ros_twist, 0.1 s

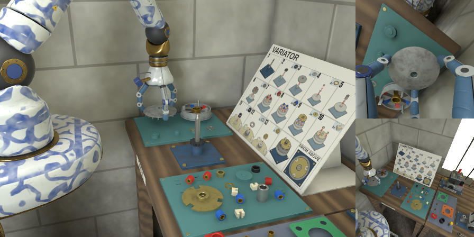R 438 279 863, 0 0 -100, -4 100 0, 102, tips 0 -61 147, 51 29 146, -50 29 146. Base. Camera 205 -702 1265, 26 88 -40, 96 -29 0

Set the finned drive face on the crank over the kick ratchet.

twist: {linear: {x: 0.038, y: -0.163, z: 0.145}, angular: {x: 0.00, y: 0.00, z: 0.00}}
gripper: {position: 0.087}
thumb: {thumb_x: 0.000, thumb_y: 0.000, thumb_z: 0.000}
index: {index_x: 0.000, index_y: 0.000, index_z: 0.000}
middle: {middle_x: 0.000, middle_y: 0.000, middle_z: 0.000}
cmd_vel: {linear: {x: 0.000, y: 0.000}, angular: {z: 0.00}}
